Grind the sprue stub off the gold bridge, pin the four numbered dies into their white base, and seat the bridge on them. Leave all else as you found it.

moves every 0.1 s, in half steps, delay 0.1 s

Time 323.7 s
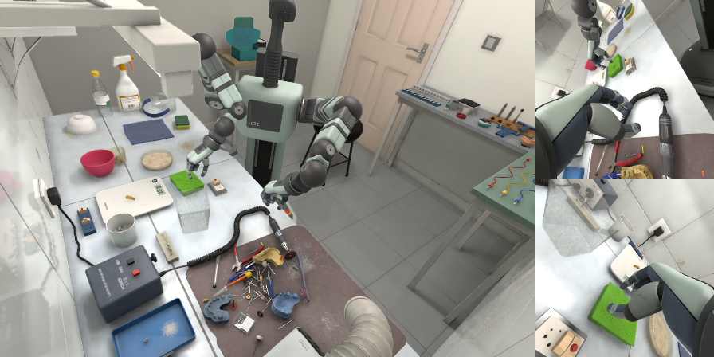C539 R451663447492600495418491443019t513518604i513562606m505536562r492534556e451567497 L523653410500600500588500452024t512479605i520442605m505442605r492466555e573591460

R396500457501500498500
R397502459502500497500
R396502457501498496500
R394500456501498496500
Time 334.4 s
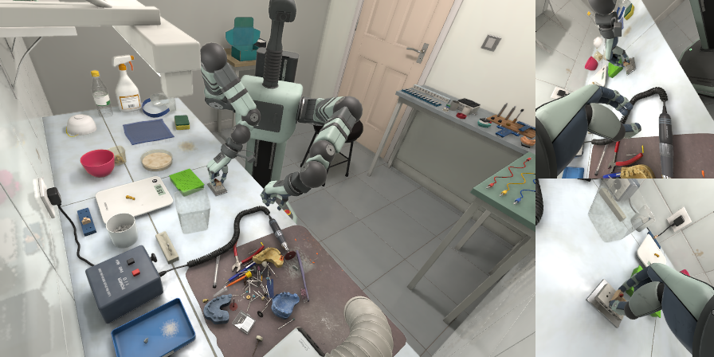C539 R471672453501600501417501444009t513523604i513553605m505538552r492535547e463572491 L523654410500600500588500452024t512479605i520442605m505442605r492466555e573591460

hold
R499502504499500502500t500514496i502487496m500500501r500501500
R499504504498500503500t501522492i504479492
R502508504495500507500t502528489i505473488
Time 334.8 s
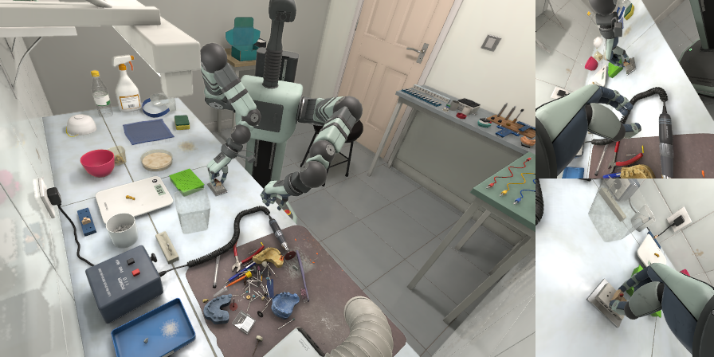C539 R471673453501600500417501444009t513524604i513553605m505538552r492536547e463572490 L523653410500600500588500452024t512479605i520442605m505442605r492466555e573591460

R502510504495500507500
R504512505495500507500t505526489i501473487
R503514507495500507500
Rt507526489m500500499
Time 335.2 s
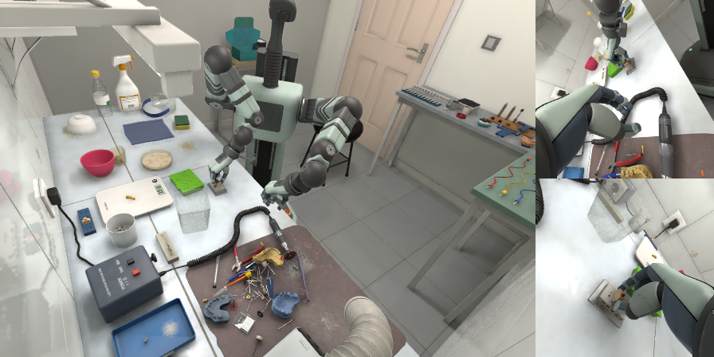C539 R472673453496600497417495444007t509525604i514553606m505538553r492536547e467573490 L523653410500600500588500452024t512479605i520442605m505442605r492466555e573591460

hold
hold
R499502504499500504500t503514496i501485495
R499496504496500509500t499500500i500500501m500500501
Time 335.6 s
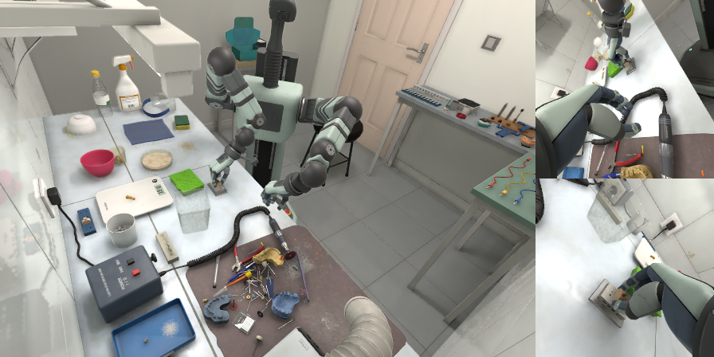C539 R472674454494600495418492444007t510526604i514553606m505538552r492536547e470574490 L523654410500600500588500452024t512479605i520442605m505442605r492466555e573591460

R499490502495500507500t499500500i500501500
R498488503t500500499
R496484502t500500499i500500499
R496484502i500501500
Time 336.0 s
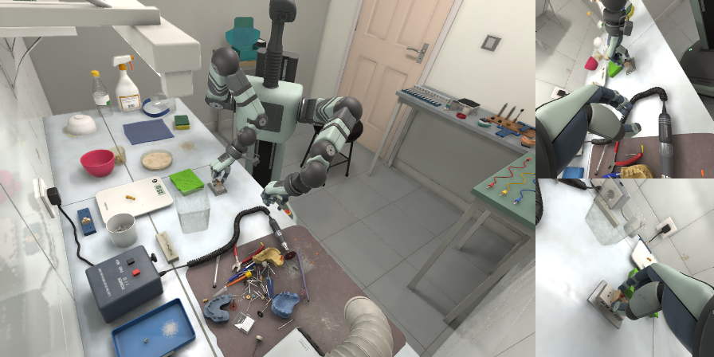C539 R472672454490599493418488444011t509523604i514555606m505538553r492536547e472573491 L523654410500600500588500452024t512479605i520442605m505442605r492466555e573591460

R499490502t500498500i500502500e492500497
Rt501498501m500499503r500499503
Rt502498501m500499506r500498505
Ri499501500m500499506r500498506
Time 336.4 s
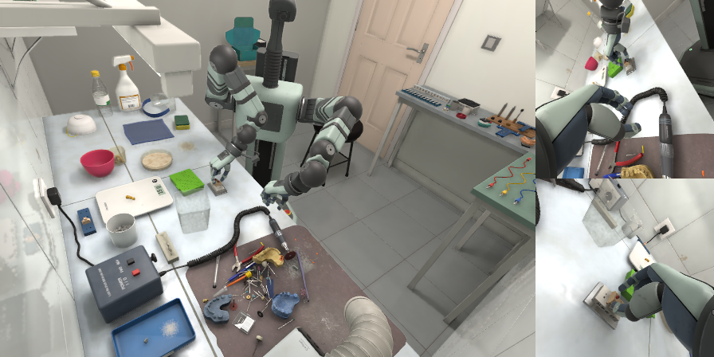C539 R472670454490599493418488444012t510522604i514557606m505537554r492536548e471573491 L523653410500600500588500452024t512479605i520442605m505442605r492466555e573591460

Rt502500501m500500505
Rm500500504r500499503
Rt501500500m500500502
R499500504m500500502r500500502
